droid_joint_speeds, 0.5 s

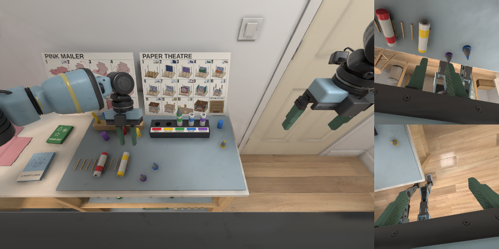R joints 109 66 -76 121 -81 102 -124, 390 -313 1096, 1 0 -100, 0 -100 0, 110. L joints 99 33 -98 78 107 -98 45, 451 214 923, -50 0 -87, 0 -100 0, 33. Torso joints 478. Base. Head 0 50. Camera 140 0 1395, 64 0 -77, 0 -100 0

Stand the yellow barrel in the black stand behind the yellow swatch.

[0.00, 0.00, 0.00, 0.00, 0.00, 0.00, 0.00, 0.00, -0.25, -0.10, -0.06, -0.49, 0.08, -0.23, -0.37, 0.70, 0.000, 0.000, 0.000, 0.000, 0.00, 0.00]
